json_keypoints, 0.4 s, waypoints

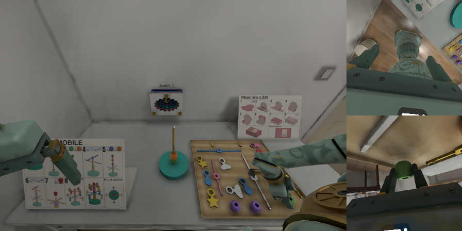R 110 -563 44, -57 -36 -74, 53 -85 1, 36. L 326 123 398, 0 0 -100, 0 -100 0, 110. Base. Head -27 34. Camera 136 -41 616, 73 -38 -57, -46 -89 0
{"right": {"points": [178.0, -520.5, 133.1, 95.0, -539.5, 43.9, 124.8, -587.3, 44.2]}, "left": {"points": [326.0, 122.8, 518.3, 325.6, 58.2, 398.1, 325.5, 188.2, 398.5]}, "base": [0.0, 0.0, 0.000], "head": [-0.478, 0.600]}

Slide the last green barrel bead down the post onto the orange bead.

{"right": {"points": [286.2, -463.1, 223.9, 202.8, -453.1, 135.1, 210.2, -498.9, 135.1]}, "left": {"points": [325.9, 123.2, 518.2, 325.5, 58.6, 398.0, 325.4, 188.6, 398.4]}, "base": [0.1, 0.0, 0.001]}
